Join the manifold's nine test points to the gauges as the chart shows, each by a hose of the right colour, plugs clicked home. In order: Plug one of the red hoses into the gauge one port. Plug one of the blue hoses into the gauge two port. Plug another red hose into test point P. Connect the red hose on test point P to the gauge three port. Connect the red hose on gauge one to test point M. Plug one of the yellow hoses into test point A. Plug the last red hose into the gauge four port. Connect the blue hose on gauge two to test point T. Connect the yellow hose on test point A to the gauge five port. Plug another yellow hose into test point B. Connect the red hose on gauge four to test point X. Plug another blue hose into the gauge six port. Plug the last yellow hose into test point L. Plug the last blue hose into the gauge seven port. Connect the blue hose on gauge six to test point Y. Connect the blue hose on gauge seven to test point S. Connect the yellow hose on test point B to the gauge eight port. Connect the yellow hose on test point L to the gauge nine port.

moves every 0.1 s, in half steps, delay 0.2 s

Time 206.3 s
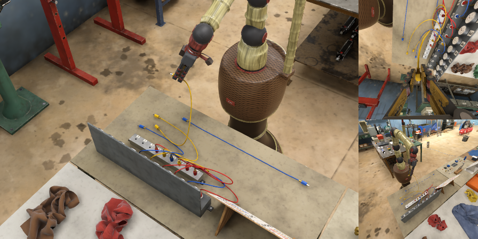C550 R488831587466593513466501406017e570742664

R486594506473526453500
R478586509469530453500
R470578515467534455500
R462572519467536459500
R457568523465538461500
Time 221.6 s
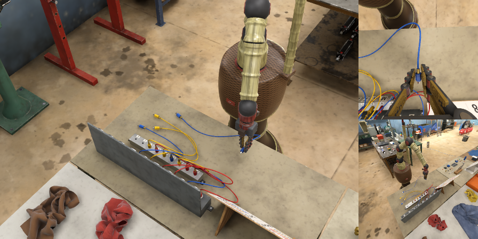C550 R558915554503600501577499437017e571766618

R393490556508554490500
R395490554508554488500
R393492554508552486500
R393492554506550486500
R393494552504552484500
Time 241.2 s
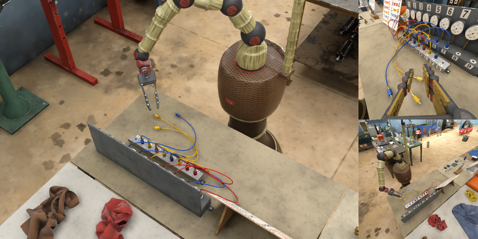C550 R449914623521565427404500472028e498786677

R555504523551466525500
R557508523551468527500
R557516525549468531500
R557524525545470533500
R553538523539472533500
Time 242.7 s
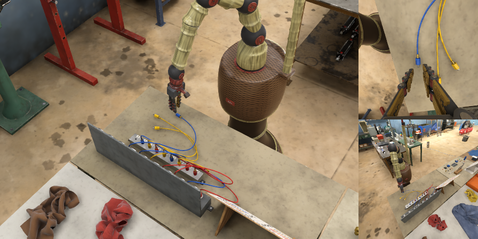C550 R476932636493599507432500427028e523770652

R500496502
hold
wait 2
R514512488
R529528477500498502500
R533536475
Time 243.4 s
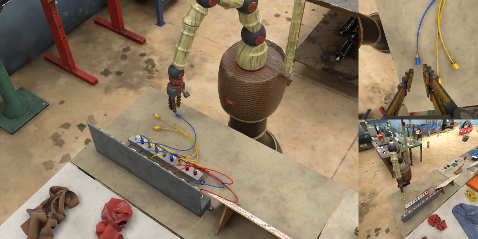C550 R475932636493599507432500427028e523770652

R526536481e485530470
R514532490
R504526498
R502518502
R502512502
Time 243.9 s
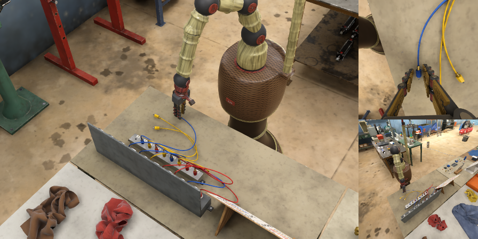C550 R481942631492599508433500426028e521776646

hold
R502500500
hold
hold
R502498502500500500472
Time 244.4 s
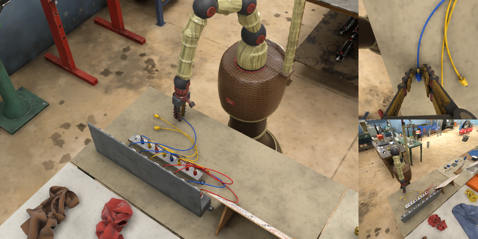C550 R481945631492599507433500426028e519779645

hold
hold
hold
hold
hold
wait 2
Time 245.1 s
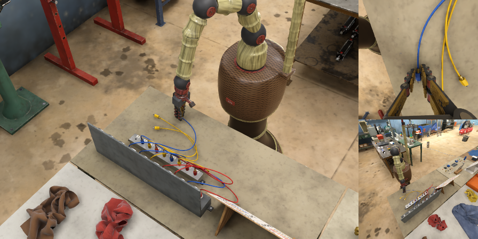C550 R481945631492599507433500426018e519779645

R500484500
R498460500498500498500
R488434498494504494500
R474416497490510488500
R460412493482516480500
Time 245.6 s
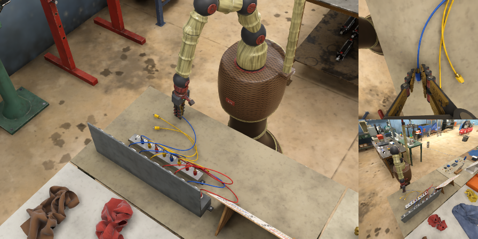C550 R481940631493600506433500426017e520776646

R444420489473520471500
R432432484463524469500
R426446482457528469500
R424456484455530469500
R426466484451530471500
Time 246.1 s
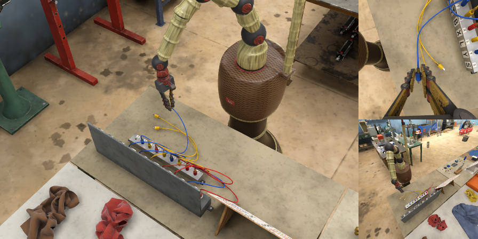C550 R467919627514597482421500439017e517767658

R428472484449532475500
R432478484448534479500
R434484484446536483500
R436490483446536485500
R438496479444538489500
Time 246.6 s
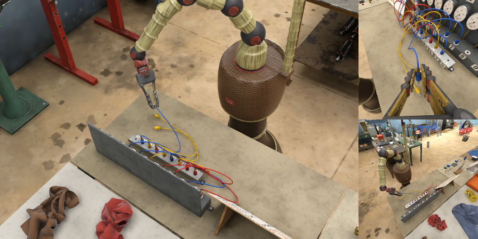C550 R447912622525574437407501464017e500780672

R441504469444538491500
R443516457446538495500
R447528437450536499500
R456538421458532501500
R468546411470526501500
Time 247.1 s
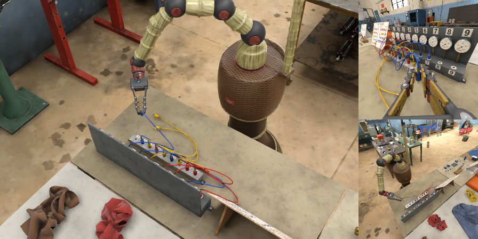C550 R430913613504532405400500495017e486801680

R480546418480518502500
R491540436490510502500
R497528458496506502500
R502510482
R504500496
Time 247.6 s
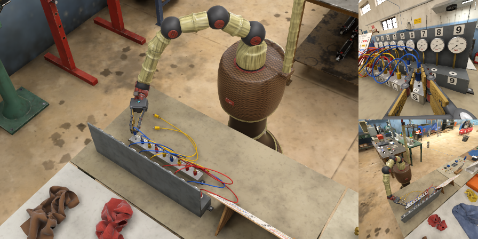C550 R423925592489511401401500511017e480824669

hold
hold
hold
hold
hold
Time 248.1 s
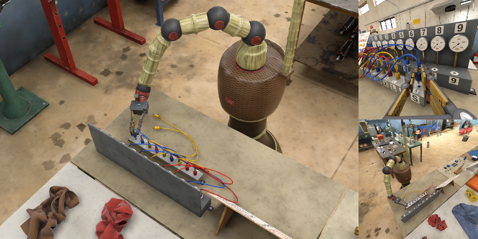C550 R423926591488511401401500512017e480826667

R504496500
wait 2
R504504500
R504510502
R502512502
R502508502
R504508500
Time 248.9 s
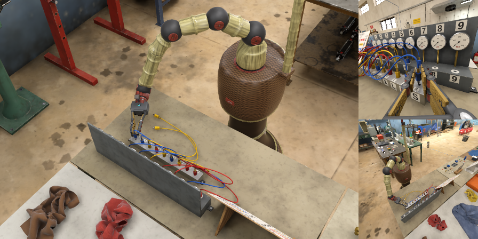C550 R423928591488511401401500512017e479827667

R504510500
R508516500
R508520500
R510522500
R510524498
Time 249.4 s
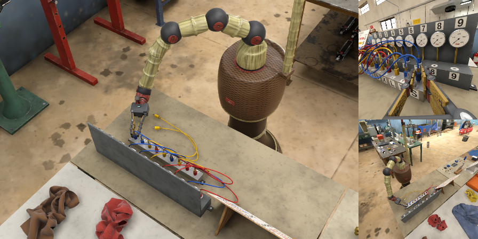C550 R423931592488510401401499512017e479831667

R510526498
hold
hold
hold
R508510498
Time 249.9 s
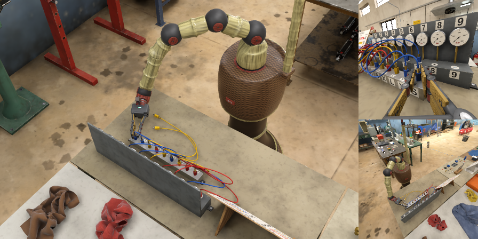C550 R423932592488509401401499512017e478834667

R506504498
R504498498
R504494498
hold
hold
R504494498500500500511
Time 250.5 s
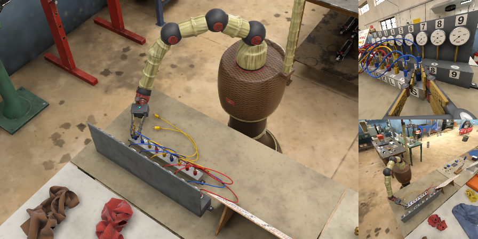C550 R423932591488511401401500512017e479832667

hold
hold
hold
hold
hold
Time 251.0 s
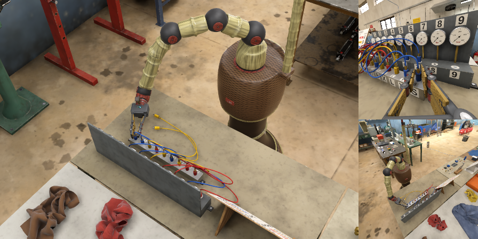C550 R423932591488511401401500512022e479831667

R504494514
R507490538
R512478566502498498500
R516462586504494498500
R516446596512488498500
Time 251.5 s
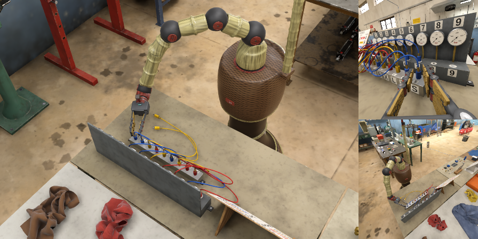C550 R423931597488512401401500512028e479830669

R518438596524482499500
R518438582534474499500
R521448562546466501500
R521462545552462503500
R519474530554460507500
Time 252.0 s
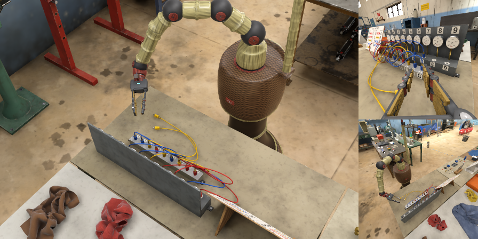C550 R428918621503532405400500497028e483811684

R522486521556460511500
R522492517554460515500
R524496513552460519500
R526498513551460523500
R526502513549460527500
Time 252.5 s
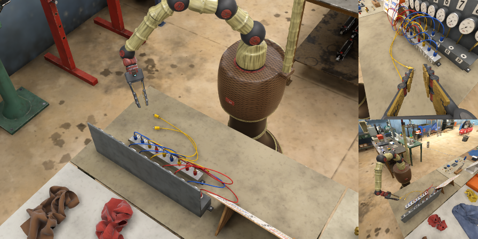C550 R433914628525574437407500463028e490791677

R528506513547458529500
R530512513545458533500
R530518515543460537500
R532530517537462537500
R530548515531464535500
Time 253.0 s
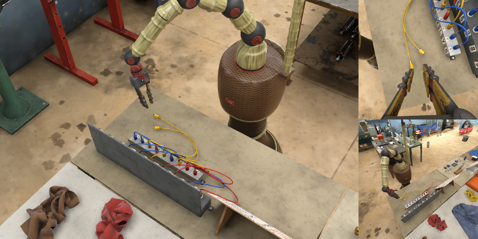C550 R440917632515597483427500431028e502779663

R522558509523472529500
R514556502514484518500
R508538500506492508500
R504516500
hold
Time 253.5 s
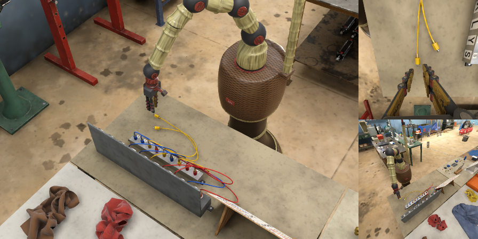C550 R445931635492600505445500416028e509777654

hold
hold
hold
R518512490
R532526481
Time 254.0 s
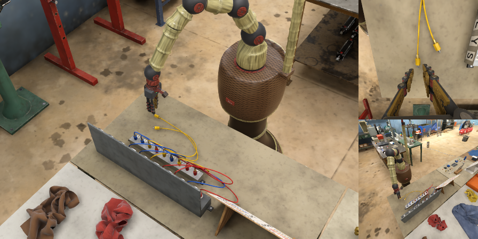C550 R445932635492600505446500416028e508778653

R536536481500502502500
R528538485
R518534492
R506524498
R502516500
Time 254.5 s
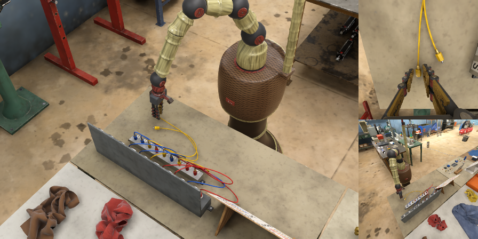C550 R452941631491599506445500416028e508782649

R502510500
R502504500
hold
hold
R502500502500500500472
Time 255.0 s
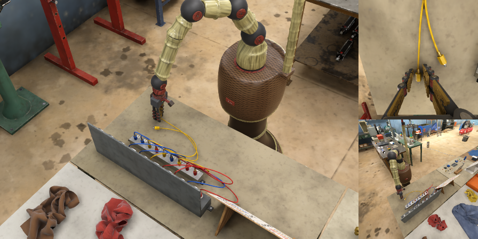C550 R452945631491599505445500416028e506785648

hold
hold
hold
hold
R504500502502500500500
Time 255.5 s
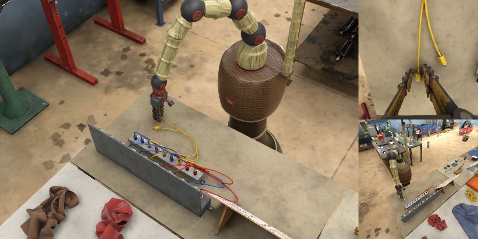C550 R452945631491599505445499416026e506786649

hold
hold
hold
hold
R504484500
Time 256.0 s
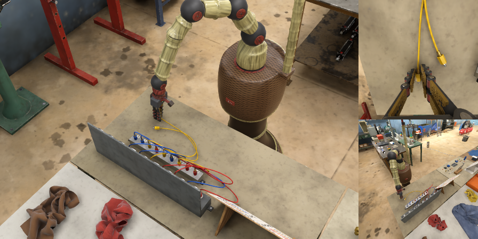C550 R452945631491599505445500416017e506786648

R500460498500502498500
R488432494496508492500
R476410485490514484500
R463406475481522476500
R451416467473530469500
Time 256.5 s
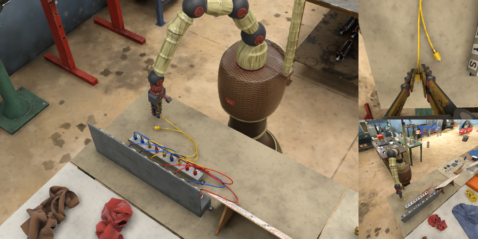C550 R450935630495600504442500419017e508781650

R443434463465536465500
R439448463461538465500
R441458465457538467500
R443464465453538471500
R445470465451538475500
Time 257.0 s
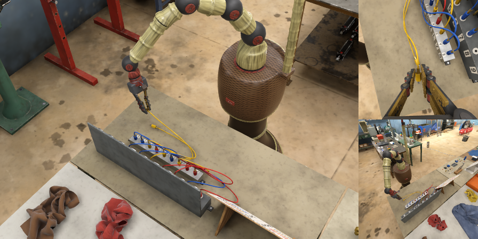C550 R436917621521594474421501439017e500782658

R447476465448540479500
R447482465446540483500
R447488465446540485500
R449494461444540487500
R453498453444540493500
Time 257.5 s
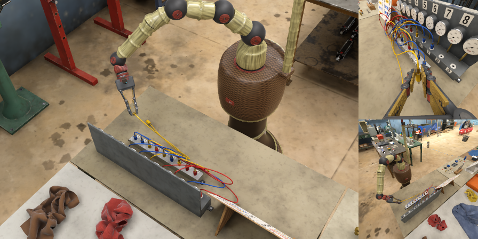C550 R421911611523566428405500470017e487797669

R455506439446538497500
R458514421450536499500
R464526409458532501500
R472532403470526503500
R482534414480516502500
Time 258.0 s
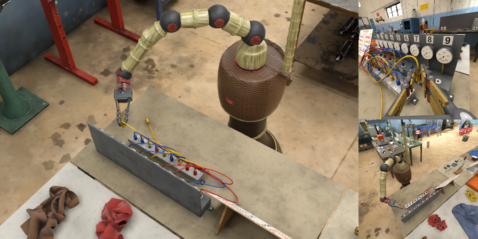C550 R408913594498524403400500502017e480816670

R492530434490510502500
R497520462496506502500
R500506486
hold
hold
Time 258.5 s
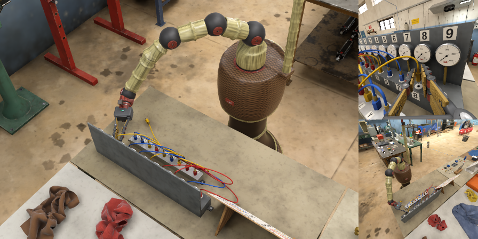C550 R404921576488511401401500512017e478832659

hold
R504504498498500500500
R506510498496500500500
R506512500
R504510500
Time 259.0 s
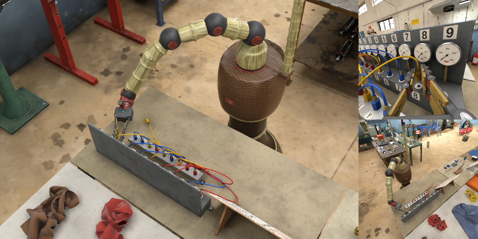C550 R404922576488510401401500512017e478833659

R504508500
R506510500
R508514500
R508520500
R508524500
